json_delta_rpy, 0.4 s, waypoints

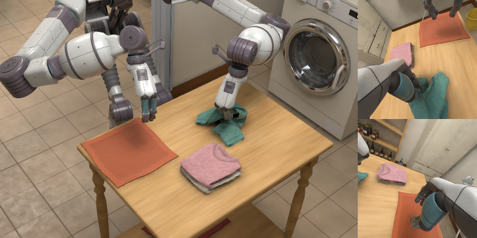R 699 -212 936, 1 -1 -100, 97 -23 1, 44, tips 21 26 153, 30 90 155, 6 90 154. L 768 71 892, -24 30 -92, -58 72 39, 0, tips 22 -47 154, 30 -65 156, 4 -60 153. Base. Camera 1913 -742 2073, -66 36 -66, 45 89 3

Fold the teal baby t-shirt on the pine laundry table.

{"right": {"position": {"x": 0.2, "y": 1.4, "z": -0.6}, "grip": 0.38, "thumb": {"thumb_x": 0.0, "thumb_y": -0.3, "thumb_z": 0.0}, "index": {"index_x": 0.0, "index_y": 0.3, "index_z": -0.6}, "middle": {"middle_x": 0.0, "middle_y": 0.7, "middle_z": 0.7}}, "left": {"position": {"x": 0.7, "y": 0.9, "z": 1.6}, "rotation": {"roll": -0.4, "pitch": -0.4, "yaw": -0.5}, "thumb": {"thumb_x": 4.7, "thumb_y": -41.9, "thumb_z": -19.7}, "index": {"index_x": -2.1, "index_y": 29.4, "index_z": -13.9}, "middle": {"middle_x": 2.4, "middle_y": 10.2, "middle_z": -6.0}}}
